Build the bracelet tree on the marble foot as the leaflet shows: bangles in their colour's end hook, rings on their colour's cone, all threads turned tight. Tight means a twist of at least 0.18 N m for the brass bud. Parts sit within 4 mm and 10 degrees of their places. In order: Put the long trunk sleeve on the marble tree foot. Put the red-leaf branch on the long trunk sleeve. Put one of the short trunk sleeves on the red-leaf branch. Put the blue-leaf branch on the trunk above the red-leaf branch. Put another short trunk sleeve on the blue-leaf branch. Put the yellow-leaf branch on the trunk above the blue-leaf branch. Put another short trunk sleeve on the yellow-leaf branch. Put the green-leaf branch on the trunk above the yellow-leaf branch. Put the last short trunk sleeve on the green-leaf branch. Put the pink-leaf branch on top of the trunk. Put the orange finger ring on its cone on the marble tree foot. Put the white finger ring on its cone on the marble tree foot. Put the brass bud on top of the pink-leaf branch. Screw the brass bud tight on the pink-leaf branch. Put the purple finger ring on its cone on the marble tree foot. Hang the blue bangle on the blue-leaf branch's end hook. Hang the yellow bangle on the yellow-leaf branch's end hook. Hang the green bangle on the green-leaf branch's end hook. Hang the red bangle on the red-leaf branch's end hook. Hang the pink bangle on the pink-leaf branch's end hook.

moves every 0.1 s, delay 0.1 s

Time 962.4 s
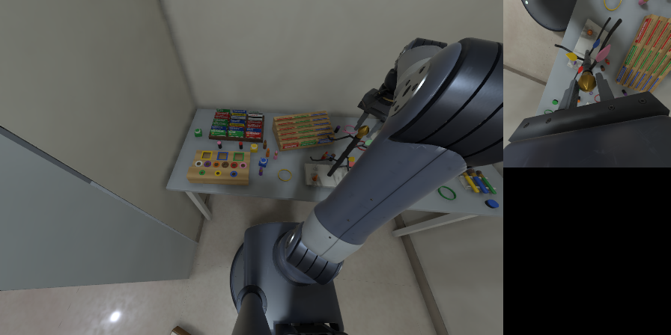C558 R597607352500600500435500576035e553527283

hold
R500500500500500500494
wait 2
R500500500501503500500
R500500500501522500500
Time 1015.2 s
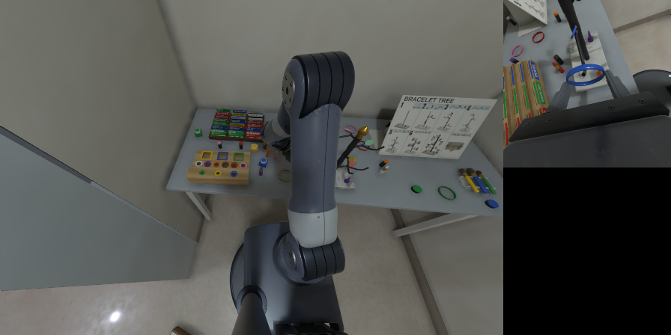C558 R566654354576564493490500400068e529543317

R513515498
R508513499
R504510499
R501506499
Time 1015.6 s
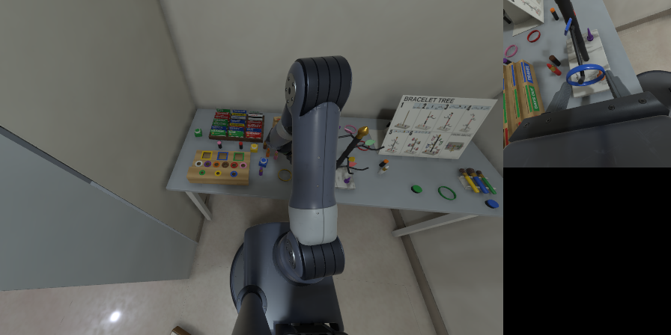C558 R570660354576564493490500400068e531546320

hold
R500500500500500501500
hold
hold
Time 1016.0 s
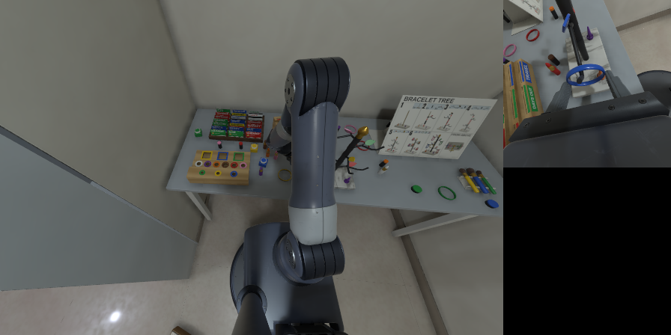C558 R570661354576565492490500400068e531547322

R501500500500500500517
hold
R500500499
hold
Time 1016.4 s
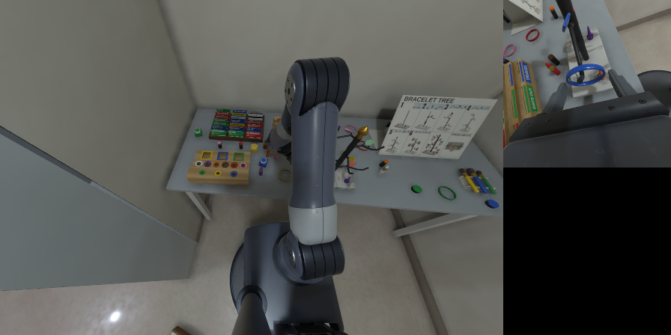C558 R570661354576564492490500400084e531547322

R499498500
R492492501
R484483501500500501494
R483469500
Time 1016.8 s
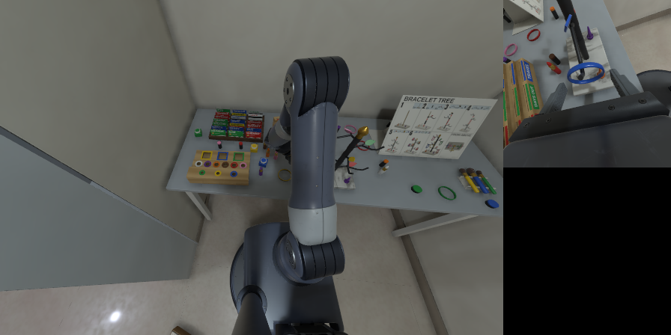C558 R566657355576565492490500400083e529545319

R488457500500500501500
R495451500500500502494
R500448499500500502500
R504447499500500502494
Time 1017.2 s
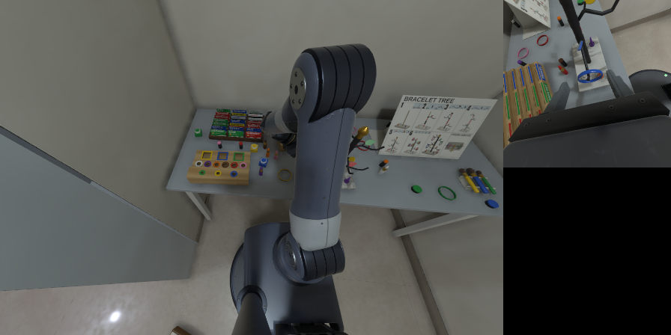C558 R563637355574567493491500400073e531535304

R504447499501500503500
R504449499501500502494
R505452499500500502500
R507462499500501502494
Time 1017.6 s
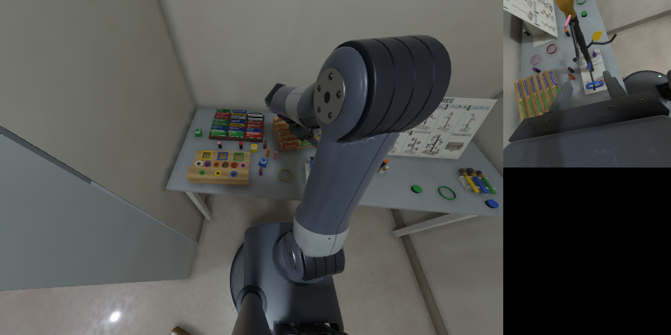C558 R565614355571570494491500400061e534528288

R508473499
R505486500500500500494
R502495500
R501499500500500500494
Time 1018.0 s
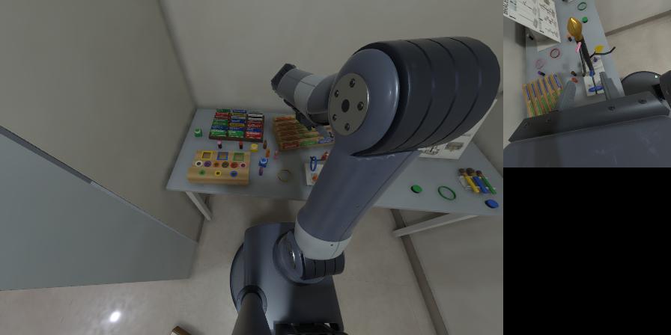C558 R566607355570571493491500400049e536527284

hold
R501500499500500500494
hold
hold
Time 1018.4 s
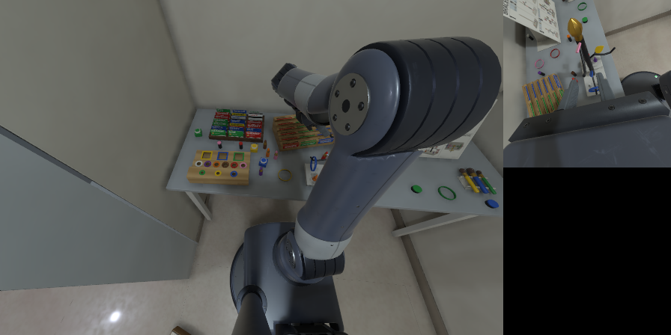C558 R567607355570571493490500400037e536527284

hold
hold
hold
R500499500500500500497
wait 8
R508508499
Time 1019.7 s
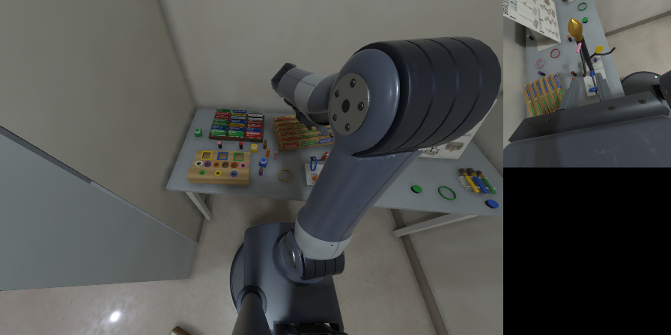C558 R566607355570571493490500400034e536527284

R515516499
R517518499
R514514498
R508508499
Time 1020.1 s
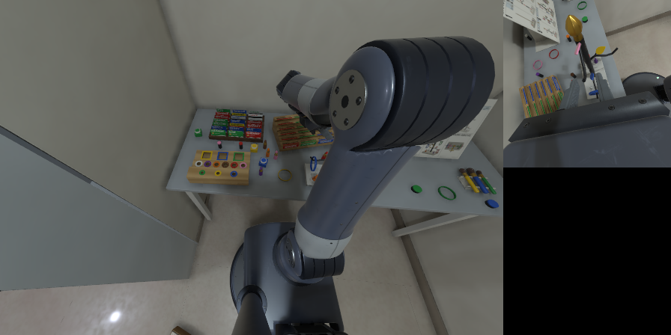C558 R572613354570571493490500400034e537527287

R503503499
R501500499
R501499499500501500494
hold
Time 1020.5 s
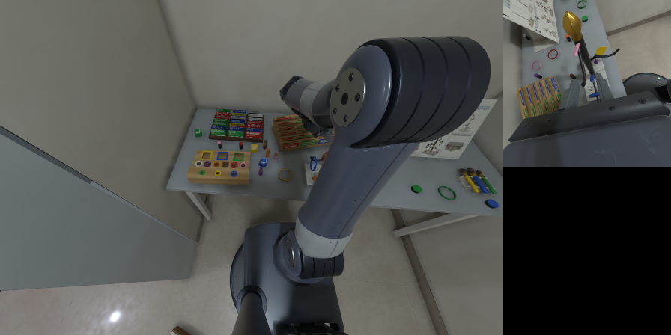C558 R573615354570571493490500400034e537527287

hold
R500500500500500500494
hold
R500499499500500500494
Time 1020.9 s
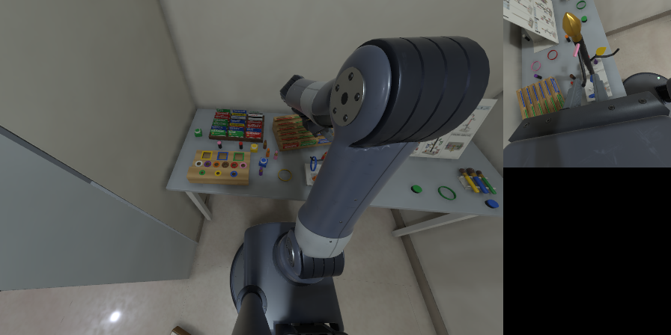C558 R574614354570571493490500401022e537528287

R500499499
R500500499500500500495
hold
R501500499500500500497
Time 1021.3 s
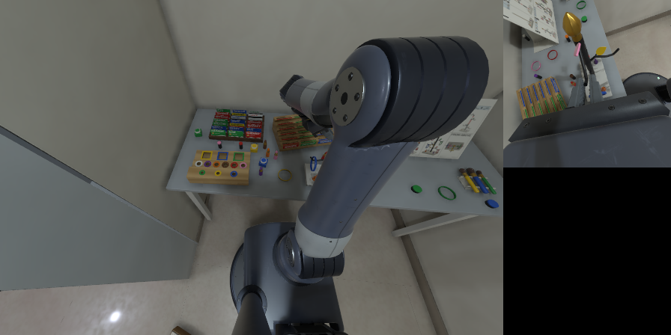C558 R573614354570571493490500401011e537528287

hold
R501499499500500500497
hold
hold
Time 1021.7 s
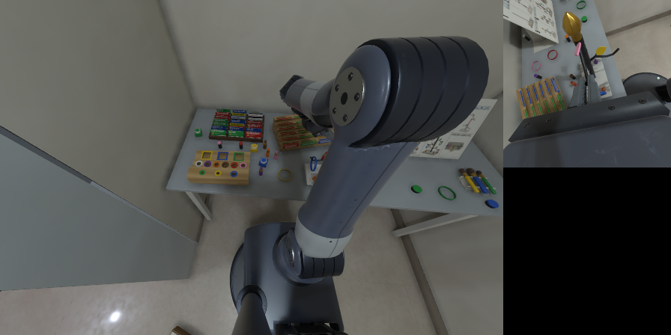C558 R573614354570571493490500401006e537528287

R501500500500500500504
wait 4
R501499499500499500516
hold
hold
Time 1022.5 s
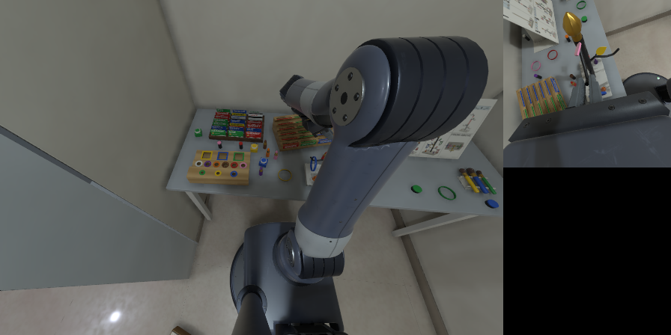C558 R574614354570571493490500400019e537527287

R500500500
R495496500
R487488501
R480496501500501501512
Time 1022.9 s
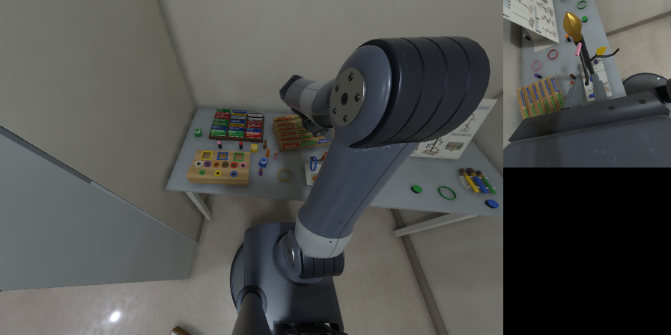C558 R572613354570571493490500400022e536527286

R477520500500502502500
R477540500500502502522
R479549500500502502500
R481552499500502502516
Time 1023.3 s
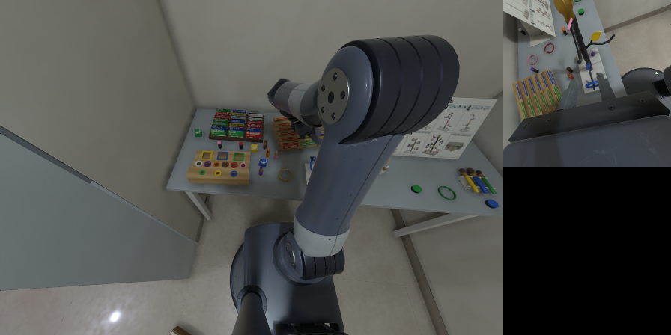C558 R562623355569572491488500401046e533531296

R482551499501502502500
R481552499501501503515
R481552499501501503500
R482551500501502503515
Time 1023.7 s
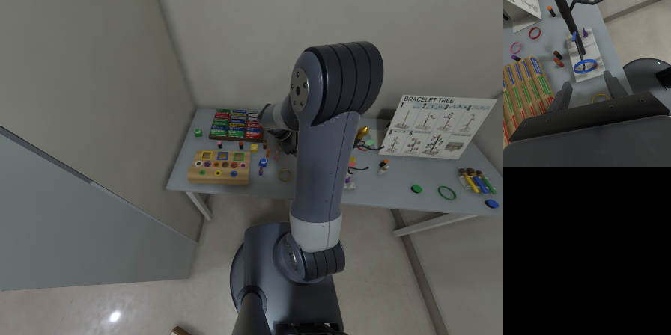C558 R553646355566574490485500401070e527539310

R482550500
R484543499500501502509
R488532498500501502500
R493520499501501502500
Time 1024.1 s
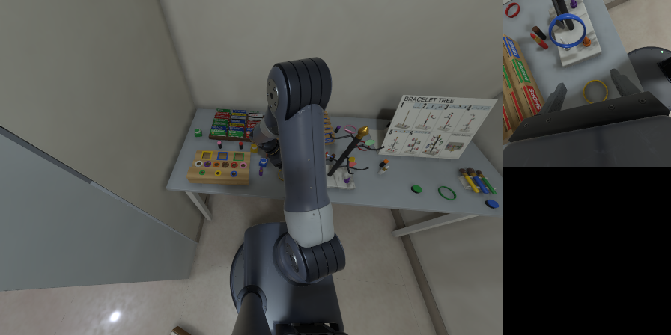C558 R546667354564576489483500401088e520550322

R498508500
R500502500
hold
hold
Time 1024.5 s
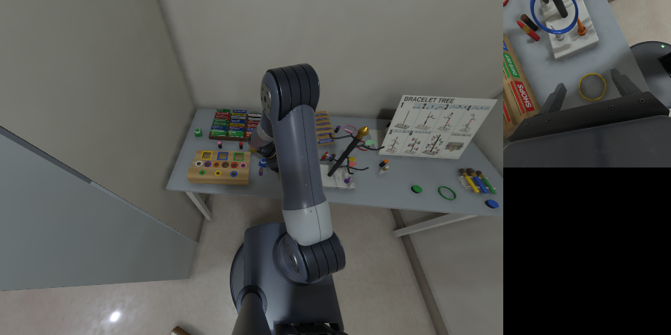C558 R545671355563577489482500402088e519551323

hold
R501507499
R501515499
R502522499
R502526499
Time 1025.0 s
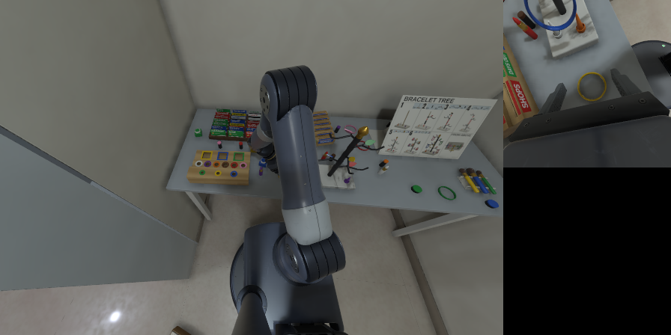C558 R545675355563577489482500402088e519555327

R501523499
R500518499
R500510499
hold
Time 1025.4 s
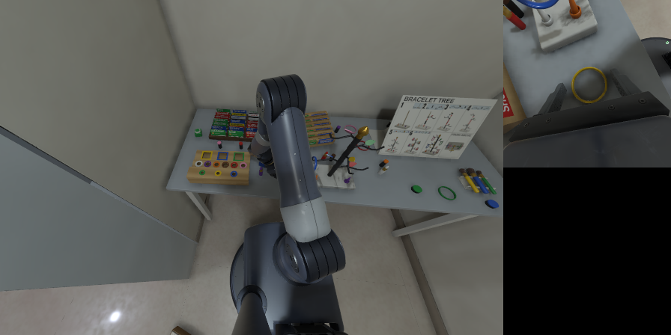C558 R545684354563576489482500402088e517561331

R501500499500500500477
hold
hold
hold
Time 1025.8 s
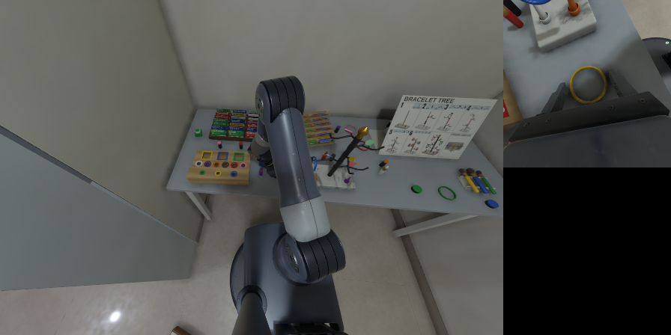C558 R545685354564576488482500402071e517561332

hold
hold
R501500500500500501494
hold
hold
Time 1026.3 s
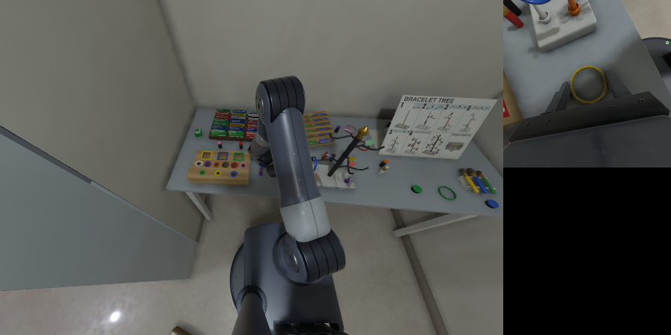C558 R545685354563577488482500402069e517561332

hold
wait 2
R500488499
R501475498
R504466494501503503500
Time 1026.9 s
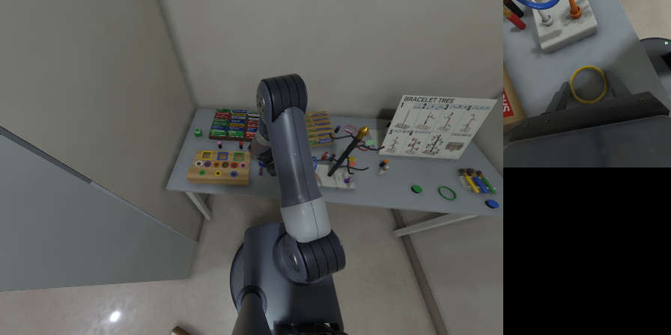C558 R545680354563577488482500402069e518557329

R507464490502507506500
R509474485503510510500
R511484482503512512500
R512489481504513513500
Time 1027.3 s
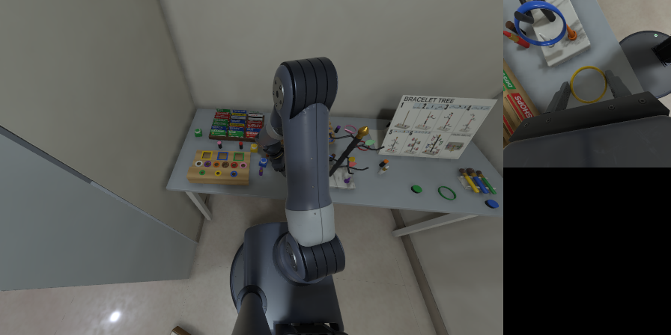C558 R548669349552584485471500404069e525547320

R511490482505513513500
R511490482505513512500
R511490482506513512500
R511490482507513512500
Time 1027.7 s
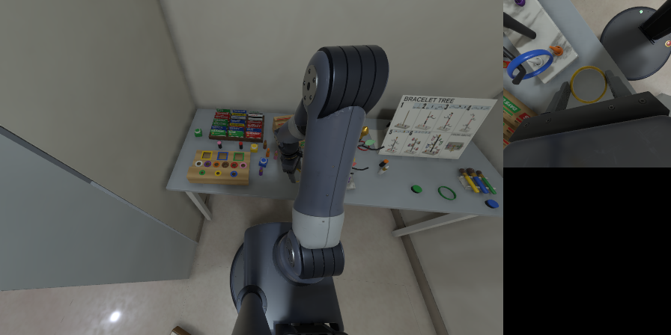C558 R552665342532593483453500412069e535538310

R511490482507512511500
R511489483507512511500
R511489484508513511500
R512489484509513510500
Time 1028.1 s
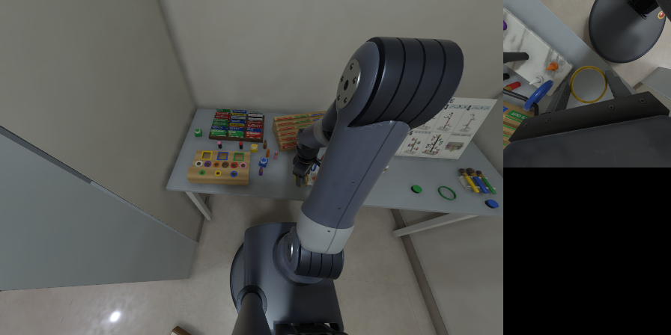C558 R558659333510599492434500425069e544530294

R512489484509512509500
R511489485509512509500
R511489485510513509500
R512488485511513508500
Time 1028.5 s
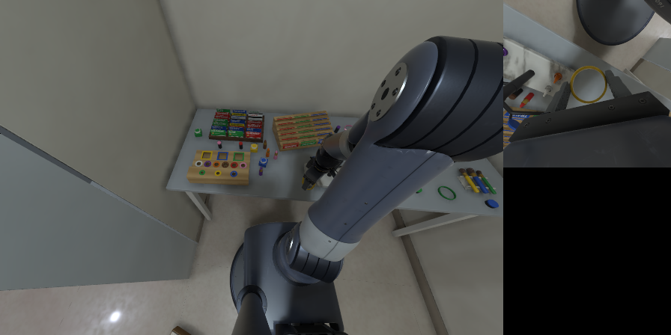C558 R562655328497600504423500437069e547527283

R513488485511513507500
R513488486511512507500
R513488486511512506500
R513489486511512505500
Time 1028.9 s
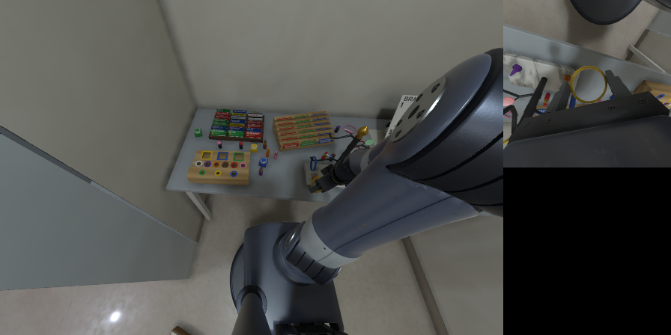C558 R568649321488596525410500456069e544524268

R514489488512513505500
R516488490513513505500
R517489493512512504500
R519491497512512503500
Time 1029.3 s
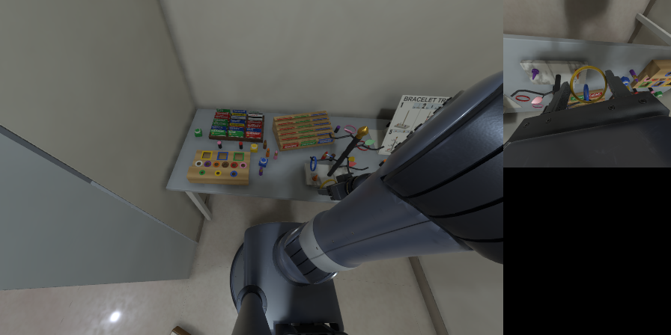C558 R575644316488588546403500474069e541524263

R521492500513513503500
R522492504514513503500
R524493507514512501500
R524494509513512501500
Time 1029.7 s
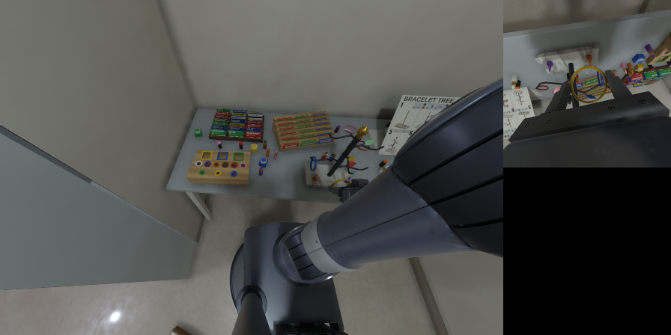C558 R584641317494578563400500491069e544524264

R523494509512512500500
R519495507510510500500
R513497505507507500500
R507498503504503499500
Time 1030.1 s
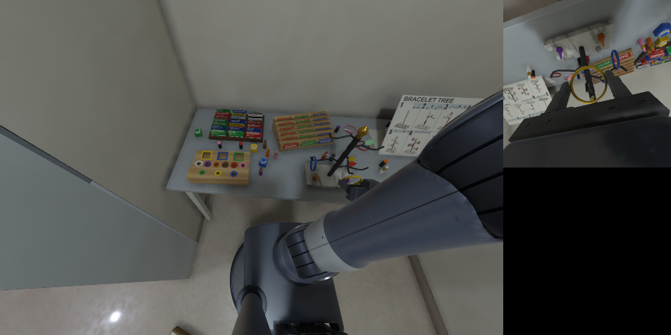C558 R593639320505567575400500507069e551525265

hold
R501499500501501500500
hold
hold
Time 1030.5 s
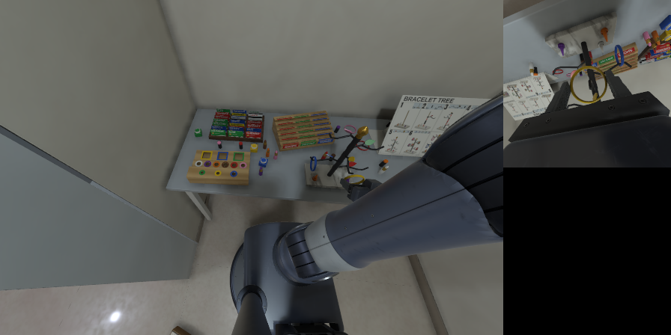C558 R594638321507564576400500510069e553525266

hold
hold
hold
hold
R499500501
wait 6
R501502509
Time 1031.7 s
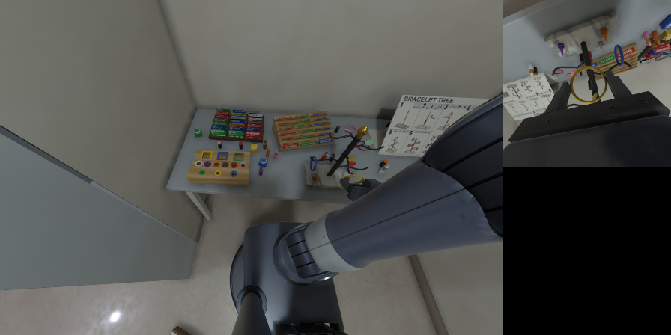C558 R594638321507564576400500509069e553525266

R503505517499500501500
R503509521
R503513521
R501516517
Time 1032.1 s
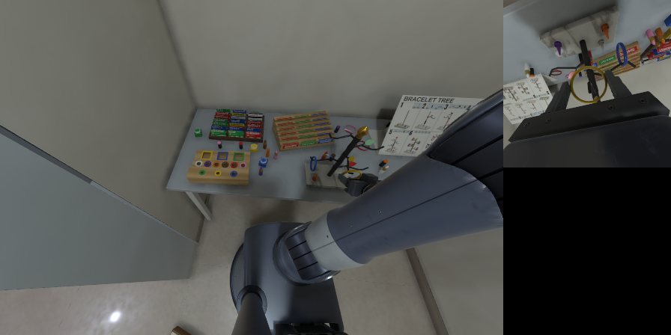C558 R595641328507565576400499509069e557526269

R501516513
R501514508
R500511503
hold
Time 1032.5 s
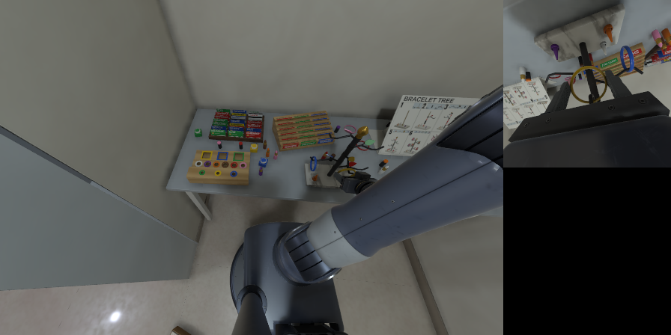C558 R595648333507565576400499509069e567529276

R500501500
hold
R500501500
hold
R500501500500500500515
hold
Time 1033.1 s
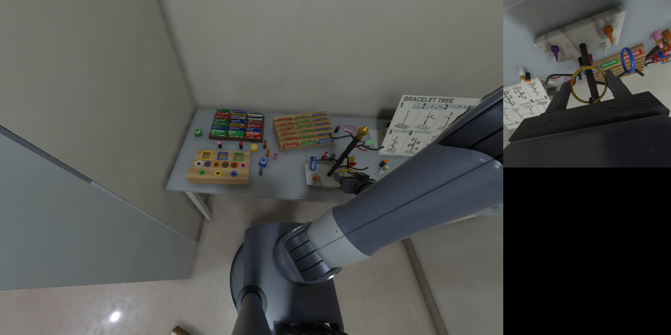C558 R595649333507565576400500509069e569530277

hold
hold
R500498498
R499491491
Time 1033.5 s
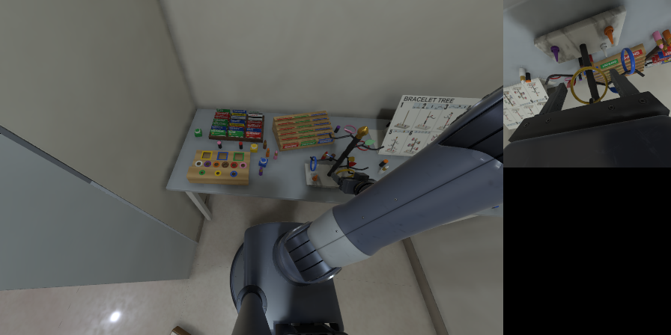C558 R595649333507565576400500509084e569530277

R501486483499499500500
R512490477494496501500
R525498474489494501500
R535507475485493500500
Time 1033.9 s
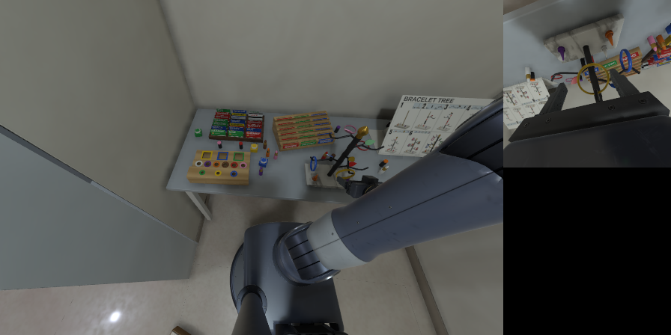C558 R601645324502571571400499504084e564528270

R538513480484492500500
R539514484484491500500
R539514486483491499500
R538513491483491498500
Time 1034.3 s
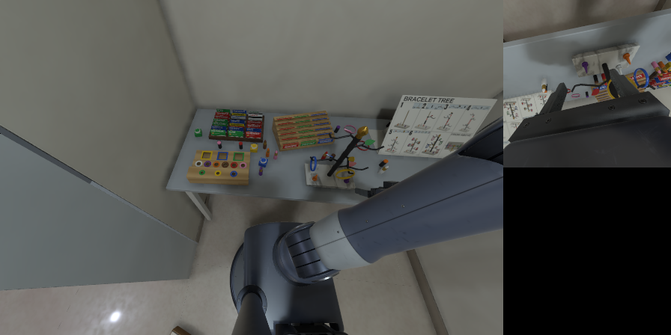C558 R615650317495584554400499493084e571530271

R537512497483491497500
R534511505484491496500
R532510513484491496500
R530509521484492496500
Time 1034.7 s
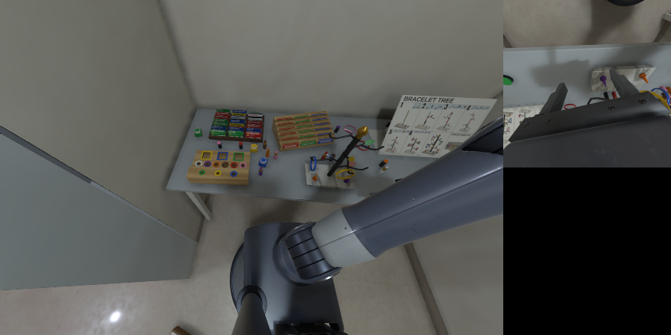C558 R633656318493596528403499477084e584538280

R527508525485492496500
R522506523488493496500
R515504516492496496500
R508501509496498498500
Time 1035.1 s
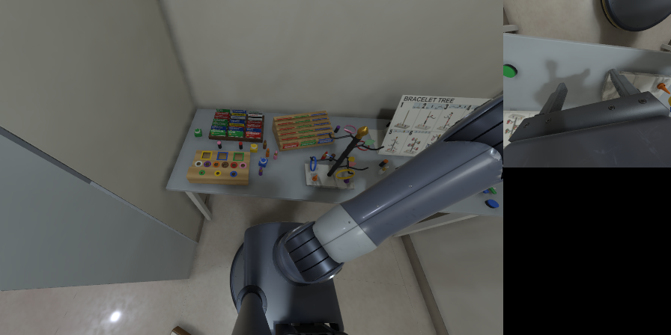C558 R643659327496600509405499468084e589545290

R502500503
hold
hold
hold
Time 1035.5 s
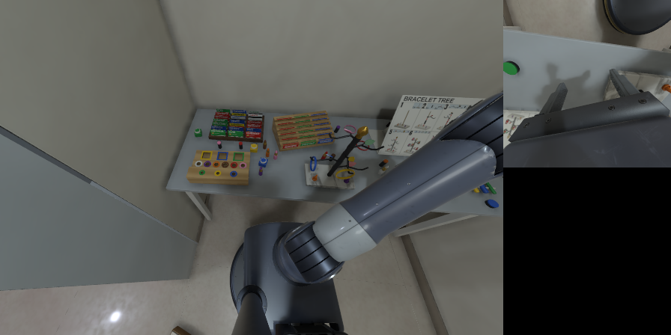C558 R644659328496600508405499468084e590546291

hold
R499499499
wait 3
B500497500
B499489500
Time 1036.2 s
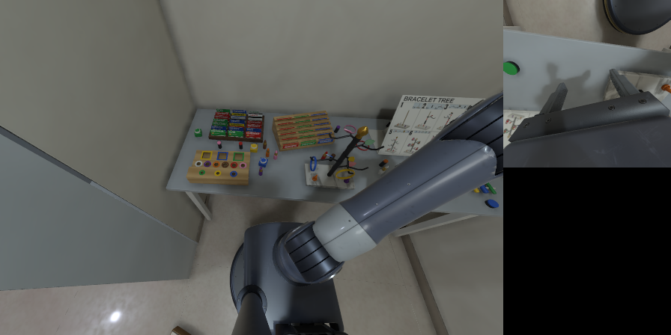C558 R644659328497600508405499468084e590546291

B498478500
B497466500
B497457499
B497449499
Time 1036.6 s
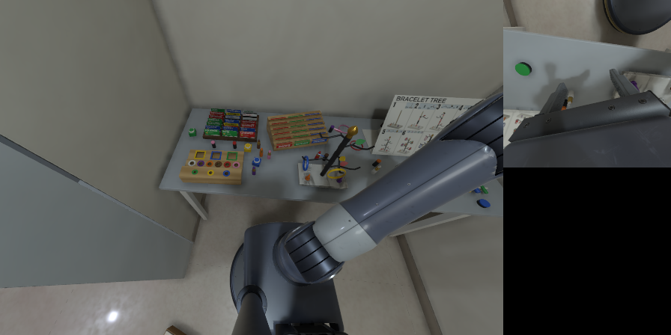C558 R644659328497600508405499468084e590546291

B496442500
B495438500
B495436499
B495437499
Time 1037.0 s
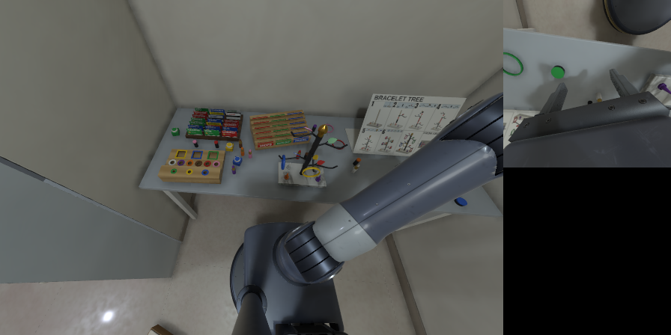C558 R644659328496600508405499468084e590546291

R499500500 B496439500
B496442500
B496449499
B497459499
